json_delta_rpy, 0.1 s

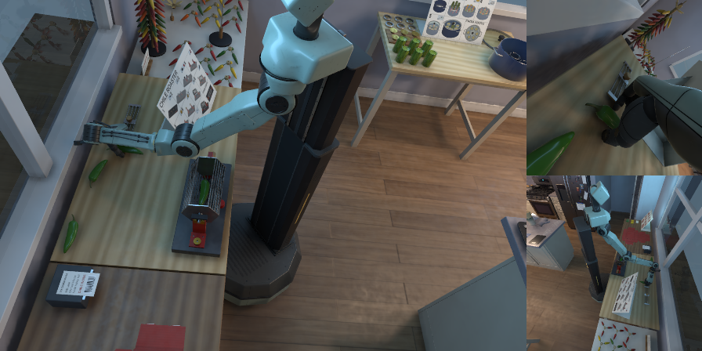R 423 -485 20, -21 16 -97, -61 -79 0, 31, tips 19 22 149, 20 91 150, 8 52 89, -13 48 79. Base. Camera 705 574 1352, -44 -38 -81, -79 59 15

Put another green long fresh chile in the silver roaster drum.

{"arm": {"grip": 0.24, "thumb": {"thumb_x": -0.9, "thumb_y": 3.1, "thumb_z": 0.0}, "index": {"index_x": 0.0, "index_y": -2.1, "index_z": 0.0}}}
